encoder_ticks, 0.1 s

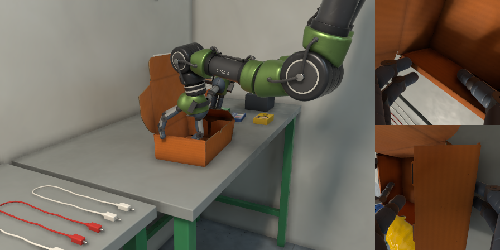R joints 9 14 70 76 -99 68, 551 -99 93, 13 62 -77, 21 -78 -59, 94, tips 0 -55 146, 12 56 146, -12 55 147. L joints -13 8 91 8 -109 37, 539 138 71, 42 17 -89, -82 -35 -46, 60, tips 0 37 145, 12 -44 145, -12 -35 147. Torso joints 710. Base. Camera 39 954 387, 47 -84 -28, -87 -49 -1
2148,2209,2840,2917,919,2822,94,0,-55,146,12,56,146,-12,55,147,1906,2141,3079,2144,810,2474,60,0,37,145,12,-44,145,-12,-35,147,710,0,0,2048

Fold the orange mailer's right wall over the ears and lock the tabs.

2114,2199,2861,2931,953,2824,93,0,-56,146,12,54,146,-12,55,147,1915,2164,3016,2160,799,2464,45,0,37,145,12,-1,138,-12,-36,147,708,0,0,2048
